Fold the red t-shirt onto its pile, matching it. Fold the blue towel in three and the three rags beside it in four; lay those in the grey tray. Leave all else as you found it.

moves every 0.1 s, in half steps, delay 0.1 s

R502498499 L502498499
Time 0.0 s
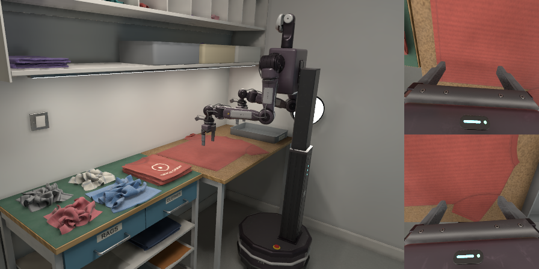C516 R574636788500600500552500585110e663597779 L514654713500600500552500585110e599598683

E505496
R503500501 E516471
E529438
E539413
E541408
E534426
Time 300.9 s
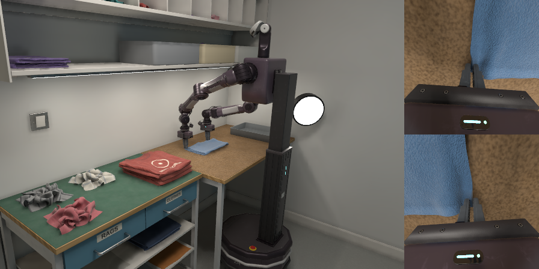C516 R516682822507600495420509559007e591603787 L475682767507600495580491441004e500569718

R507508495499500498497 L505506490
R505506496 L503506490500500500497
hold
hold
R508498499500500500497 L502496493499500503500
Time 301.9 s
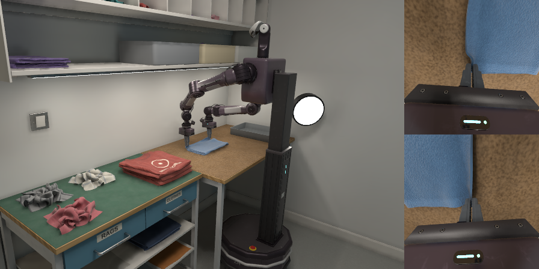C516 R519675822505600496419506559003e597607784 L477675766504600496580494441003e494565711

R528442479505500509500 L528442479505500509500
R526444479505500509500 L529444480507500508500
R527446481507500506500 L529446480507500508500
R527448481507500506500 L529448480505500509500
R534454476505500509500 L534454476505500509500e489476459
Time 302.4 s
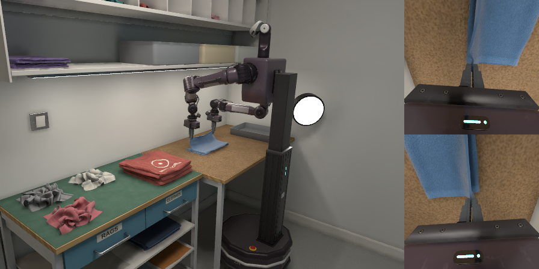C516 R527659817498600502419497559003e610611779 L485659760496600502580504441003e486557694

R540462470506500511500 L542460469505500509500e491478460
R545466466506500511500 L545466466505500509500
R546466468505500509500 L545466466505500509500
R544466468505500509500 L544466468507500508500
R542468469507500508500 L542466469507500508500
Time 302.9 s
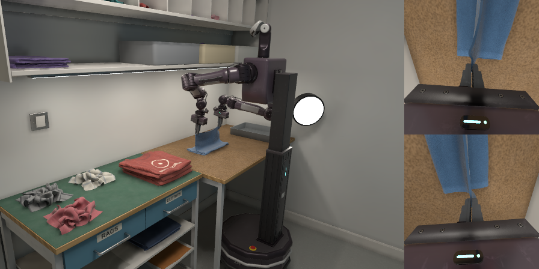C516 R538649809489599508420486558003e626613775 L496649752488599508580514441003e484551682

R544472468507500508500 L544472468505500509500
R546478468505500509500 L547478467506500511500
R549488466506500511500 L551488466506500511500
R550496464508500510500 L552494463506500511500e500504489
R552498463508500510500 L552498463508500510500e503506492
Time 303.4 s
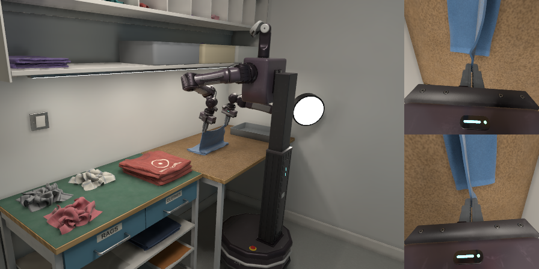C516 R550643799480597515422475557003e646609776 L508643742479597514578525443003e484551674

R551498466506500511500 L551498466508500510500e502510495
R550496464506500511500 L550498464506500511500e501518504
R548498463506500511500 L550500464506502511500e502522512
R542510469505498509500 L546510470505500509500e502528516
R536520471505498507500 L538522475505500507500e506530515
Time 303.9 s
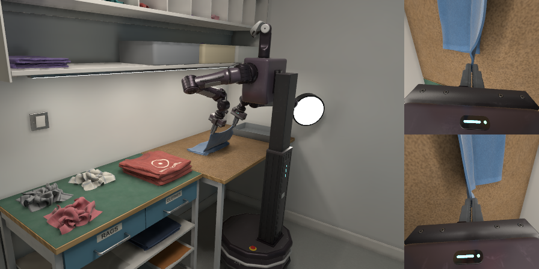C516 R563643789471593521425464555003e666595798 L521643732470593521575536444003e485554674

R529524476 L530524478e507526508
R523522483501500502500 L521520481501500504500e503522503
R517518478501500502500 L518516485e503516503
R518516485 L518514485503500501500e506510500
R518516487501500502500 L517514487503500501500e504508500
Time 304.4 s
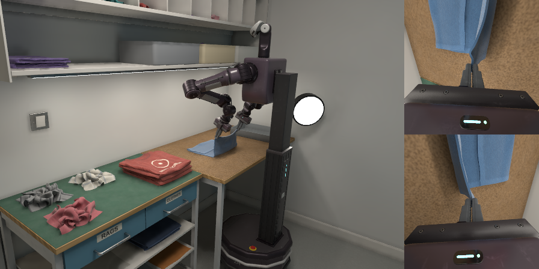C516 R569648784468592524426460554003e655579827 L528649727467592523573540445003e486561677

R517522489500500500500 L514520491500500500500e500500506
R509526496499500496500 L507526495497500497500e494484513
R500522489496498495500 L498520501496500495500
R492510495497498497500 L495510504498500494500
R488504509497500497500 L490504508498500494500
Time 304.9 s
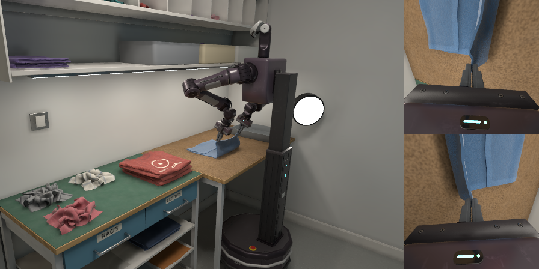C516 R571654782470593522425463555003e652578829 L529654726469593521574537445003e486560678

R489504511496500495500 L488502509496500495500
R492504512498500494500 L488502509496500495500
R490504512499500496500 L488504509497500497500
R488504513499500496500 L486504509497500497500
R484504515497502493500 L485504510495500493500
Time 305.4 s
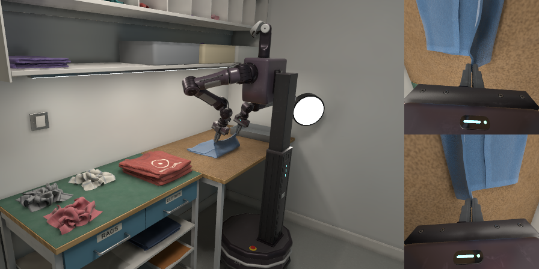C516 R568656785474595518423468555003e665589809 L526656729474595518576532444003e485557678

R477504517494502489500 L478506515494500489500
R474508521491502488500 L471506520491500488500e494480507
R468508527491502486500 L466506524490500485500e495480510
R459510533489500483500 L459510528487500483500e496486512
R454510532488500481500 L454512532487500482500e498490518
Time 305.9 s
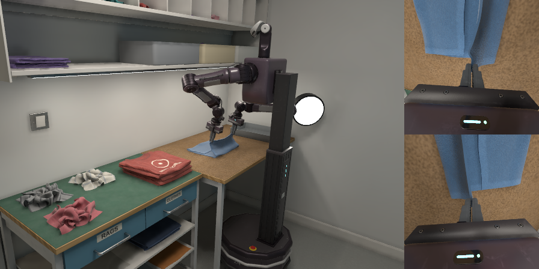C516 R560658792485598511421481558003e659604774 L518658734484598511579519442003e484553679

R452510531487500482500 L453512535487500482500e498494524
R454514532487500483500 L455512534487500483500e499496530
R456518532491500486500 L458518531490500485500e502500538
R456520532491500486500 L459520533491500486500e504508539
R459520533491500486500 L459522533491500486500e506514545
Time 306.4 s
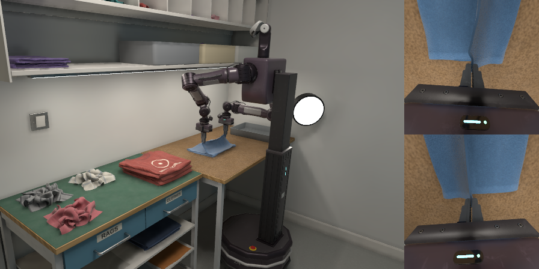C516 R547663801501600499419501559003e630612763 L505662744500600499580499440003e484551686

R456522532491500488500 L458524531491498486500
R456524532491502488500 L456522532491500488500
R458524531491502488500 L458524531491500488500
R460528530494500489500 L459528528492500490500
R461528528495500491500 L461530526493500492500
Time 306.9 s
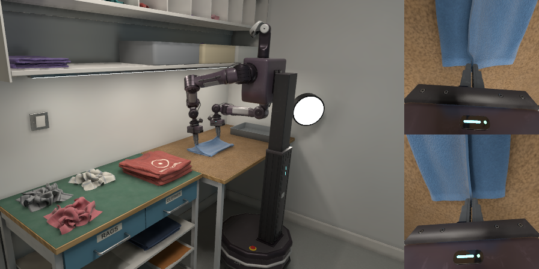C516 R535670810514599490421517558003e609611773 L493669753513599490579483441003e487556699

R468524523495500493500 L465526522493500492500
R475520518496500495500 L474520516495500493500
R483514513496500495500 L483512511497500497500
R491506505 L491506505
L496500501
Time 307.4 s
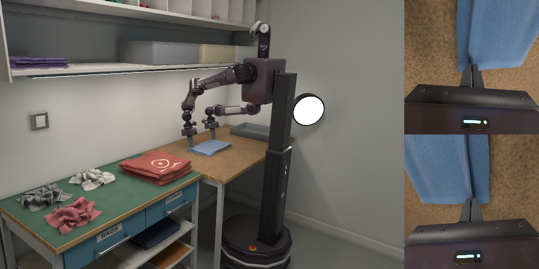C516 R527676815520597485422525557003e596607784 L485676758519597485578476442003e494562713

hold
hold
hold
hold
L504498499499500498500
R500500500 L502500499
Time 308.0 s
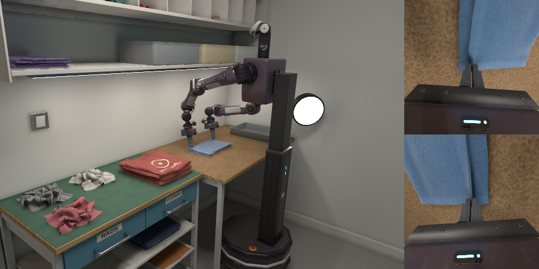C516 R527676815520597486422524557003e596606784 L484676759519597485578476442003e495562714

R499500498
hold
hold
hold
R500498500 L502498499
R499500503 L500500500
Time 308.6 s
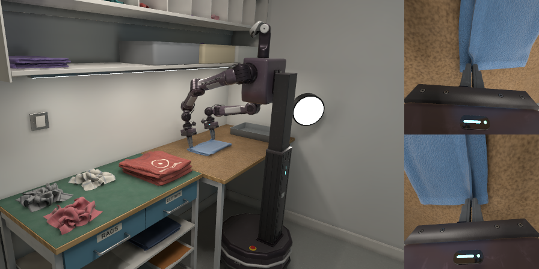C516 R526676815520597486422524557003e595606784 L484676759519597485578476442003e495563715

R497500503 L499502503
R495500504 L498502505
R495502504 L497502503
R497502503 L499500503
R499500503 L499500503
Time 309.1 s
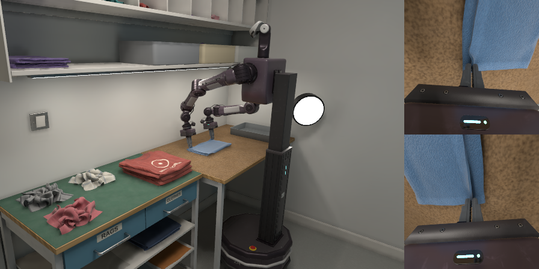C516 R525677817520597486422525557003e593605786 L483677760519597485578475442003e497564717

R499498503 L500500500501500502500
L501498497
hold
hold
hold
hold
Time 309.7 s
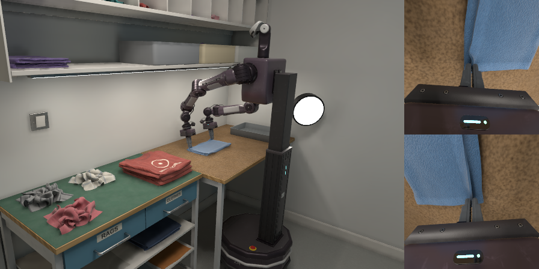C516 R524677817520597486422524557003e593604787 L483677761519597485578476442003e497564718

hold
L505498496
hold
L503496497
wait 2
R498496501501500502517 L498496501503500501518
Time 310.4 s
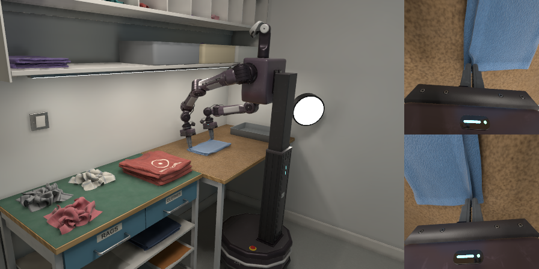C516 R524677817520597486422524557003e593604787 L483677761519597485578476442003e497564717

R495494504501500504500 L495494504
R497496503 L496494501501500502500
hold
R502498499
hold
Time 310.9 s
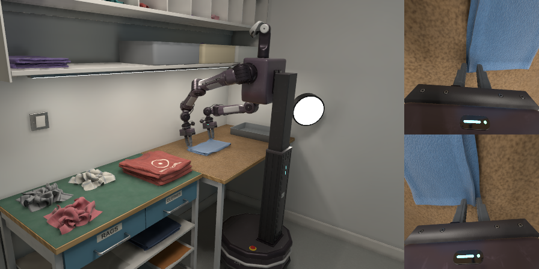C516 R523677818518597486421523558020e593604787 L481677762518598486578478442021e497563717

hold
R500498500
R497498503503500503500 L499498503503500503500
R490498508505500507500 L490498508505500509500
R483498513509500512500 L483496511509498512500
R480494514512500515500 L480494514511500513500
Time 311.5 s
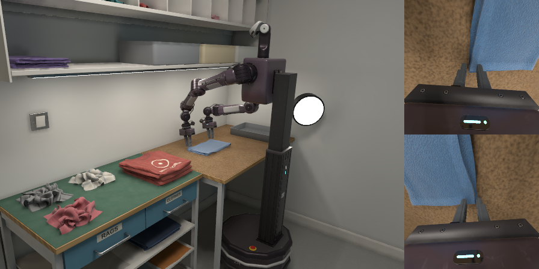C516 R521677819515598489421519558020e593604788 L480676763514598489579483442021e496563716

R483480513510500515500 L483482511510500515500
R488466509509500514503 L489466506509500514500
R492458507509500512500 L491458505509500512500e480468475
R495458504508500510504 L495458504508500510503
R506462498505500509500 L506462498505500509500
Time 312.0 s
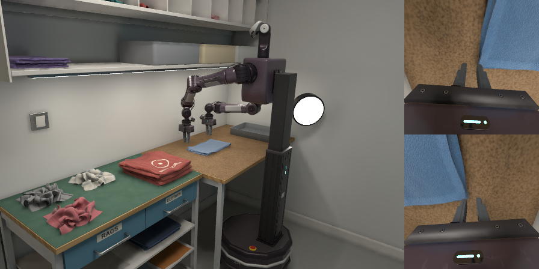C516 R517669822502600498419503559020e597606787 L475669766502600498581498441021e490557709

R517466489505500507506 L517464489505500507505
R520466486505500507500 L522466485505500507500
R521466483505500507500 L521466483505500507500
R521468483505500507500 L523468483505500507500
R522468485504500505503 L522468485504500505503
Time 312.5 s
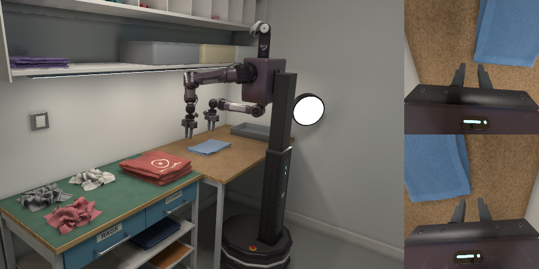C516 R521660819495600503420494559026e605610781 L479660763495600504580507441026e486551699

R523468487504500505500 L522468485504500505500
R522470485504500505500 L520468486504500505500
R520472486502500506500 L520472486502500506500
R517476489502500506500 L517476489502500506500e496482491
R512482493 L514480492
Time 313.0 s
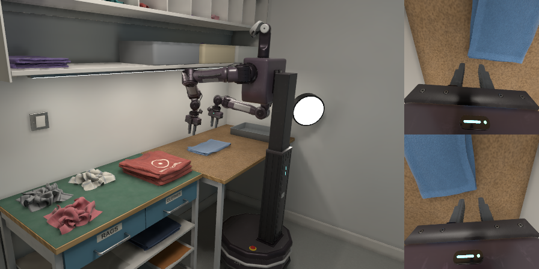C516 R526652816490599507420488559029e612612776 L485652759489599507580513441029e484546691

R509488495 L511488494503500501500
L506494498
hold
hold
R502498499501500502500
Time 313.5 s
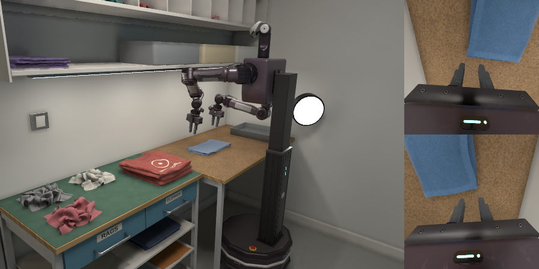C516 R528650815489599507420487559029e613612774 L486650758488599509580514442029e483544689

hold
hold
hold
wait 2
L501500502
hold
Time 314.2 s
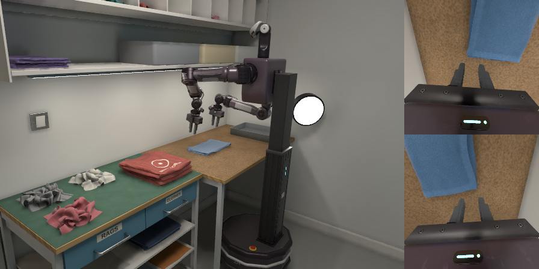C516 R528650815489599508420486559029e613612774 L486650758488599509580514442029e483544689

hold
hold
Le502514499
Le503534486
Le506548483
Le508552482
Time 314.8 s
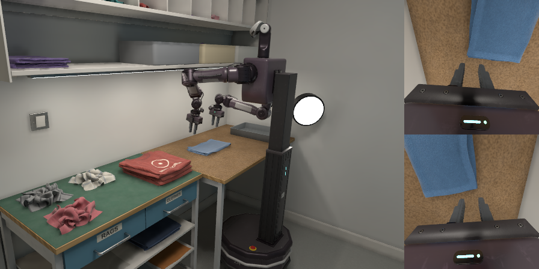C516 R528650815489599508420486559029e614612774 L486650759488599509580514442029e483547687

Le511554485
Le512550487
Le515550490
Le516548492
Le519550495
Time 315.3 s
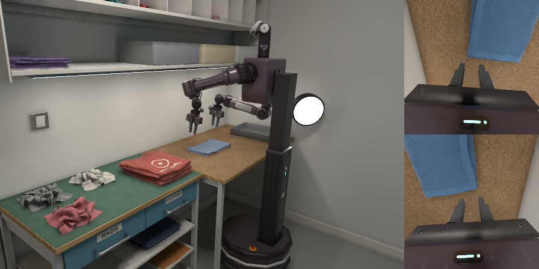C516 R528650815489599508420486559029e614612774 L486650758489599508580514442029e486561682

Le522552496
Le523550500
Le524548502
Le527548503
hold
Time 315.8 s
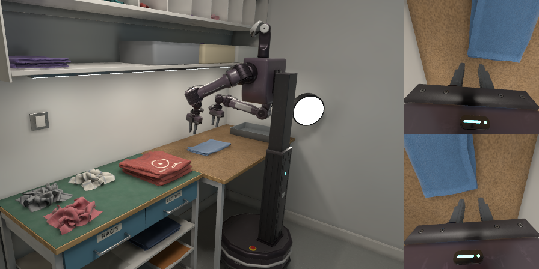C516 R528650815489599508420486559029e614612774 L486650759488599509580515442029e492574680

hold
hold
hold
hold
L500494511503502501500
L495488532507504506500e506510517
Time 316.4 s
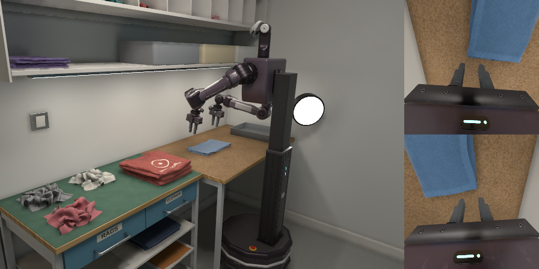C516 R527650815489599508420486559029e614612774 L486650759488599509580514441029e493576680

L490480557512506510500e512520527
L487472580518506513500e515524535
L479460598521506516500e521528543
L476452605520504520500e531534553
L472446602519498521500e536536557
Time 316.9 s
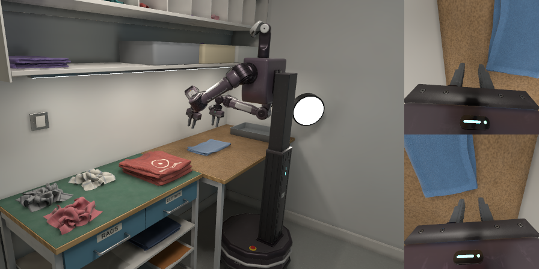C516 R528650815489599508420486559029e614612774 L481642779479595524574532441029e497582687

L470448590515494518500e546538560
L469456571509490514500e555540560
L474474544500486506500e561538560
L480500510490486497500e564536551
L484530474481490490500e560534533
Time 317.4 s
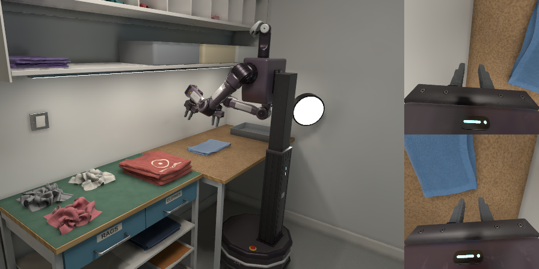C516 R528650815489599508420486559029e614612774 L473633799467590528575543449029e511592703

L488556447477494483500e553530516
L500570432474496478500e548526508
L516576423473498474500e544522505
L530576422475502469500e542520503
L541570427479504467500e537516503
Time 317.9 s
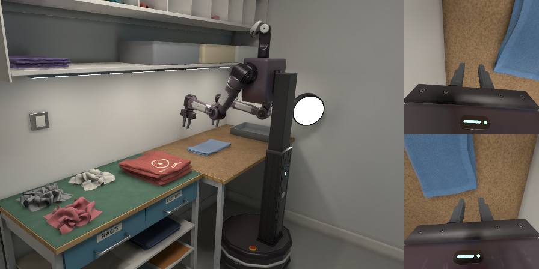C516 R528650815489599508420486559029e614612774 L473650783486599504583514445029e527601708

L545562432482504468500e533512502
L544550441485502471500e526510501
L538538454489502476500e520506501
L528526468494502483500
L517512483496500491500
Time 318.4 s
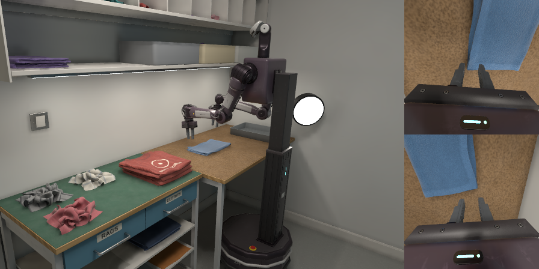C516 R528650815489599508420486559029e614612774 L484665767513599490581483443029e537605708

hold
L501498497
hold
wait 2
R499506498499500496503 L502500499
R495512498497500493505 L502502499500500500504
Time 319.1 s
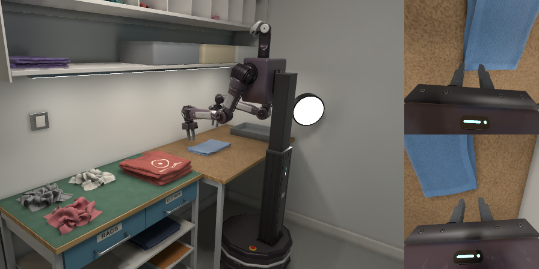C516 R528650815489599508420486559029e614612774 L485666765516598489580481444029e538605708

R490518495494498489500 L499502498
R485526495491498488508 L499504498501502502507
R483530496490500485500 L502506499
R483532496489500483503 L504506499500500500504
R483534494487498483500 L501504497
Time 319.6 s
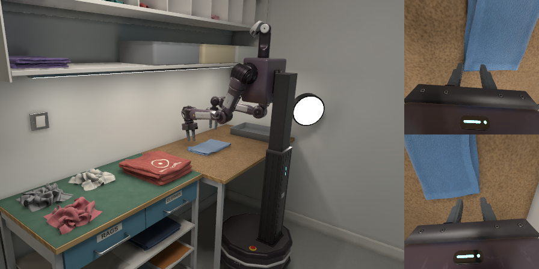C516 R524656814500600501419499559037e605610777 L485667765515598489580481443036e537605708

R483534494487498483500 L501504497
R483534496490500485500 L502506499
R485534495491500488500 L502510499
R494534496495500493500 L502512499
R499532498499500498503 L503514497500500500503
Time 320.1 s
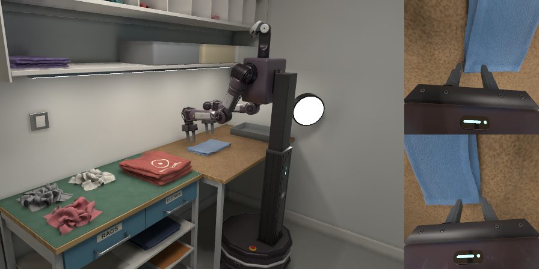C516 R519666813515598490420518557040e593605783 L485669766515598489580481443040e536605707

R504526499 L501512497
R502516499 L502508499
R502508499
hold
hold
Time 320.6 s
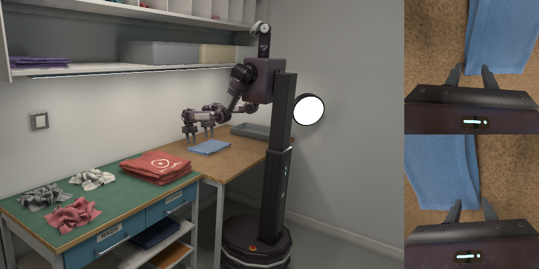C516 R519673813516598489420519557043e592604785 L485673765516598489580481443043e535605707

hold
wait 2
R502504499 L502504499
R502512499 L502512499
R503520501 L501520497
R502526499 L501526497
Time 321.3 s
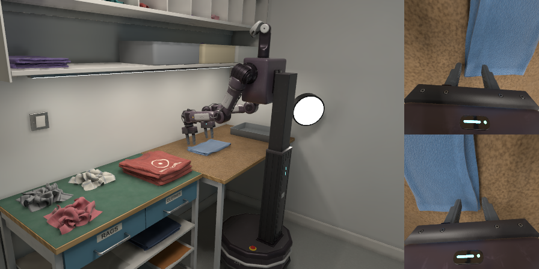C516 R519675813516598489420519557043e592604785 L485675765516598489580481443043e535605707

R502526499 L500528500
R502524499 L500524500
R502518499 L502518499
R502510499 L502510499
R502504499 L503504497
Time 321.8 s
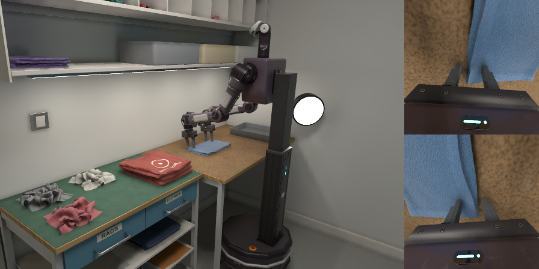C516 R519681813516598489420519557043e591603787 L485681766516598489580481443043e532604706

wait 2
L502498499
hold
R501502497 L502502499
R503504497 L504506499
R504504499 L504508499
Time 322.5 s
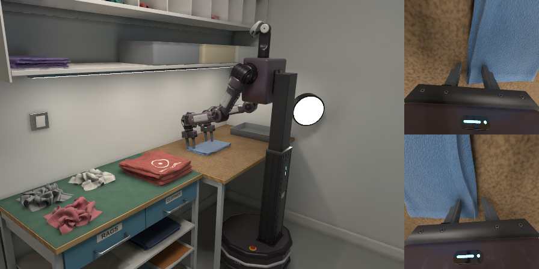C516 R519682813516598489420519557043e591603788 L485682765516598489580481443043e531604706

R504504499 L503508497
R504506499
R503506497499500498494 L505508496500500500494
R505506496
R507506495500500500492 L509508495499500498492
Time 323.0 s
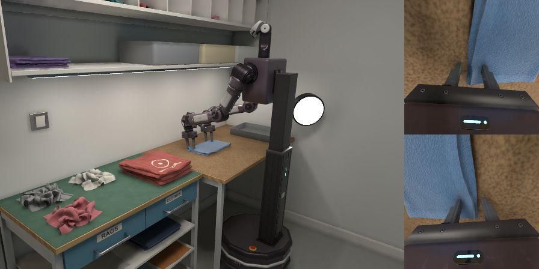C516 R519682813516598490420519557043e590603788 L485682765515598489580482443042e531603706

R511506494 L511508494
R510504492500500500492 L512506491
R509504495 L510506492500500500492
R509506495500500500492 L511506494
R509506495 L509506495500500500492
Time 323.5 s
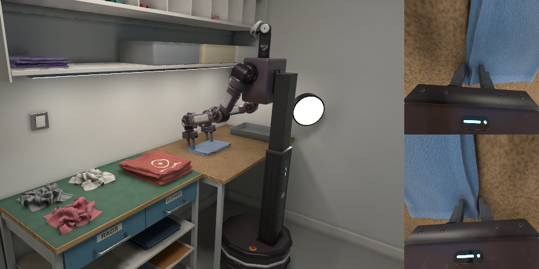C516 R520682812516598490420519557029e592604787 L486682765515598489580481443028e532604705

R507506495500500500493 L509506495
R509506495 L510508492500500500493
R509506495500500500492 L512508491
R511506494 L514508491499500498492
R512508491500500500494 L514508491
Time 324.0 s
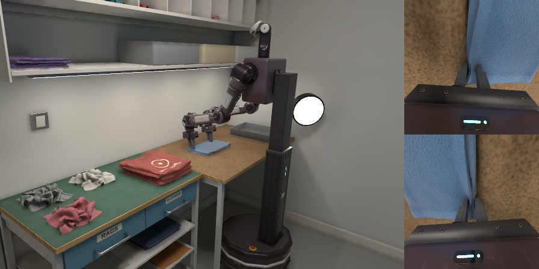C516 R521682812516598490420519557014e593604786 L487682764514598490580482443018e534605704

R512506493 L514510491499500498494
R514508492 L514508491
R514508492 L515510490497502499496
R512506493499500498495 L514510491
L514510491
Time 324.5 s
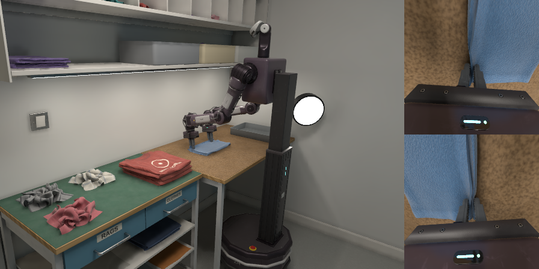C516 R522681811515598490420518557011e595605785 L487682763515598490580482443008e535606704

R511510496 L512510491
R511508496 L511510494499500498497
R511508496499500498496
R509508496 L511510494
hold
